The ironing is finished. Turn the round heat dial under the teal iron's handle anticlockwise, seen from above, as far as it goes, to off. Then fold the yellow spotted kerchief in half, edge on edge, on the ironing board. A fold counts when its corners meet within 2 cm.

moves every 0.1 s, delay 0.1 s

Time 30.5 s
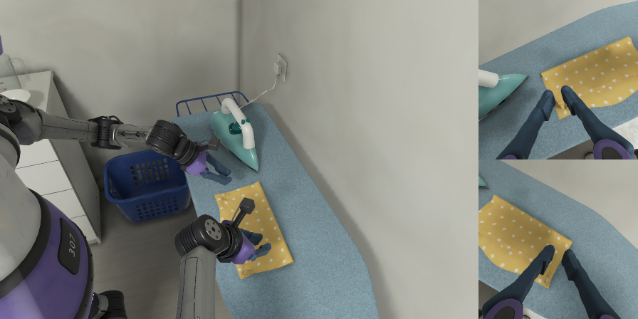C544 R512673359557573538555501417015e479623259 L491674413567574507511499401013e397668455

R490521496493510512493 L500524496498494515495
R491520496494510511500 L499521497498496512500
R492518497494509510500 L499519499499497508500
R494517498496505506500 L499518500
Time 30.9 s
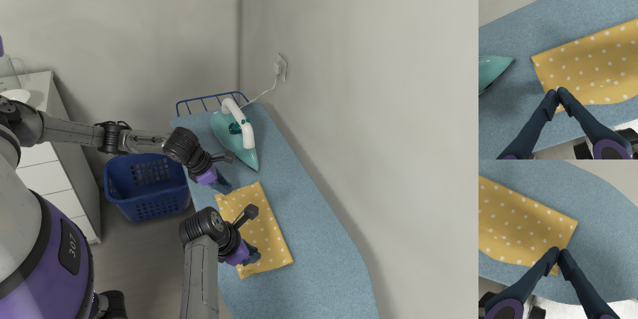C544 R507682358548585522542501409000e480625266 L491684412549587510519500402000e404668449

R496517498 L499517501
R498517497 L498514505
R499516498 L497510507
R499513498 L497508507
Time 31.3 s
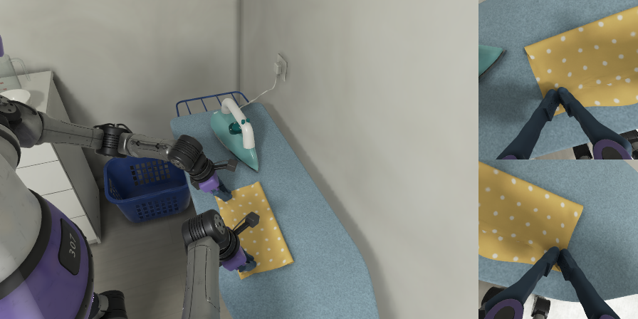C544 R505690357544588517537500407000e480629268 L490692413546588510521500402000e402669449

R499509497 L498506506
R500505498 L498503503
L499502501
R500503500500500501500
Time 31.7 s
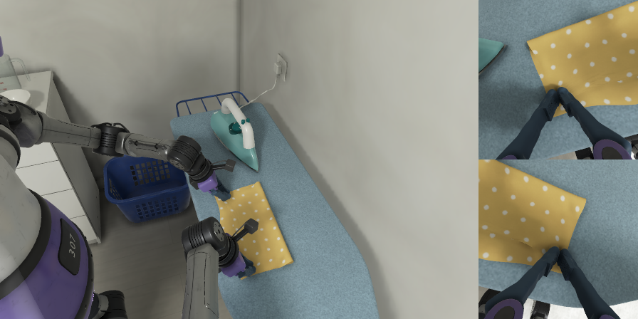C544 R505694356544588518538500407000e480631267 L489694415546588510521500402000e400670451

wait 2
R500501499 L500501500
L500500500
R499500499 L498500500
R497500499 L495500499
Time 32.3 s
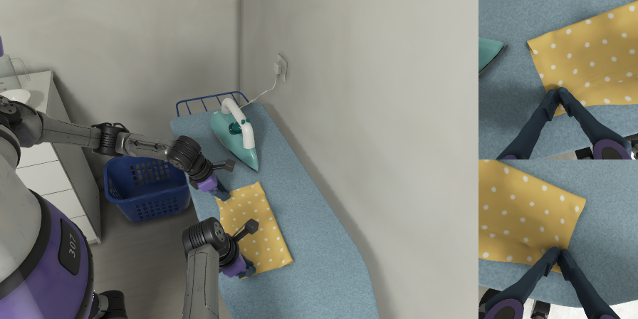C544 R505694356544588518538500407000e480631267 L489694415546588510521500402000e400670451

R496500499 L493500499
R496500499 L493500499e495503499
hold
R499501500
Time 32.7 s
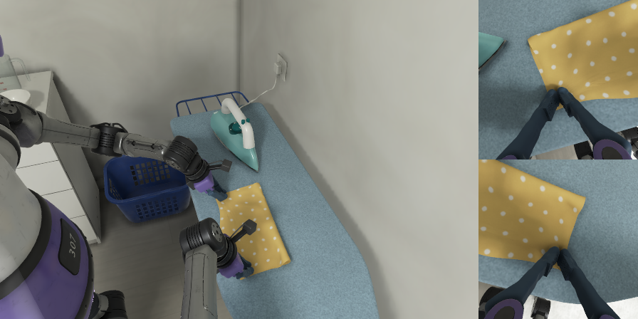C544 R504694355544588518537500407000e480631267 L487694414546588510521500402000e398671451

hold
L500500500
R500499500 L500499500
R500493500 L500493500
R500485500 L500485500
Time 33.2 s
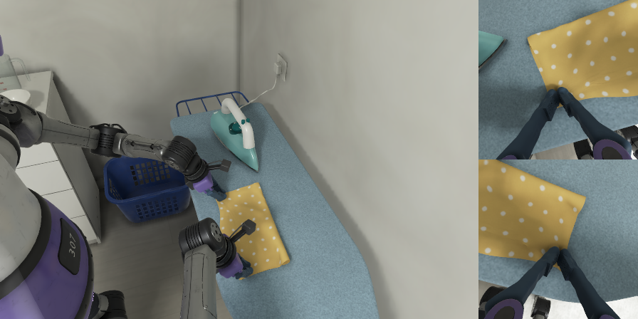C544 R503693355543588518538500407000e480631267 L486693414546588510521500402000e398671451

R500475501e502486499 L500475500
R502466501500499500534e503479500 L501467500499501500533
R504460502500494500500 L504460500499503501500
R505457504500489500540 L506457499500506501540
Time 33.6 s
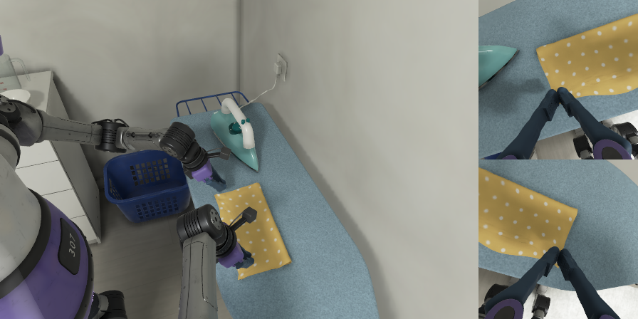C544 R504681356543588519539500408005e480625266 L487681415546588509520500402000e401667452

R506456505500486500540 L508456498501507500540e520474505
R506459506500486500540 L508459499500507500540e518470509
R505469504500490500525 L506469500500505500536e512472511
R503481502500494500500 L504481500500503500500e507478510
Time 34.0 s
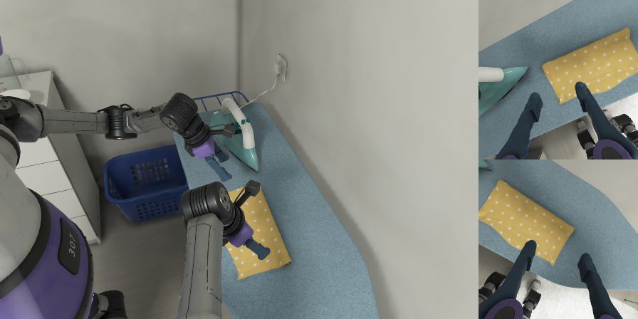C544 R506662358539588527557500418080e481615263 L490662414547588505510500400071e410656454

R502491501500497500500 L502491500500502500500
hold
hold
hold
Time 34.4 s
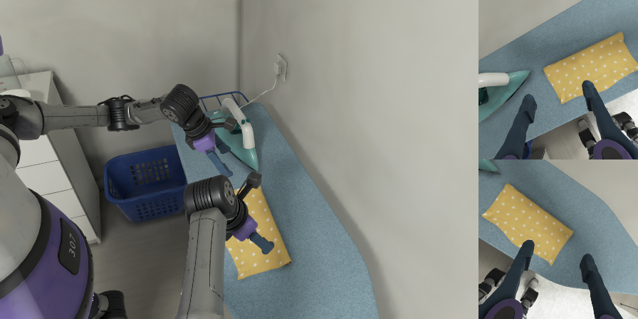C544 R507659358538588528560500420080e480613263 L491659414547588504507500400080e412650457

hold
hold
L500500500
hold
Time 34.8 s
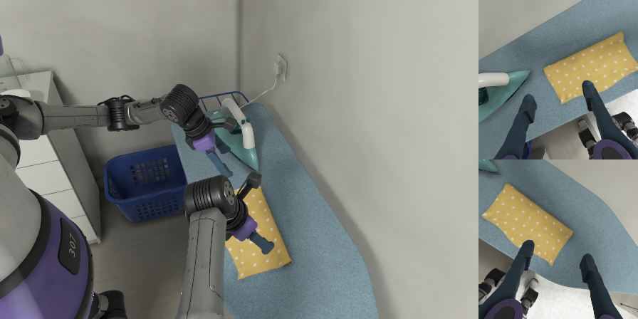C544 R507659358538588528560500420080e480613263 L491659414547588504507500400080e412650457

hold
hold
hold
hold
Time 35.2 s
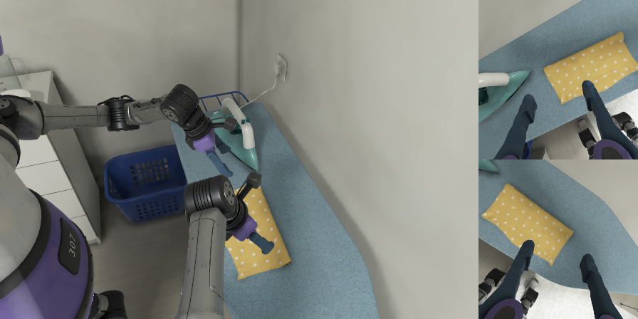C544 R507659358538588528560500420080e480613263 L491659414547588504507500400080e412650457

done
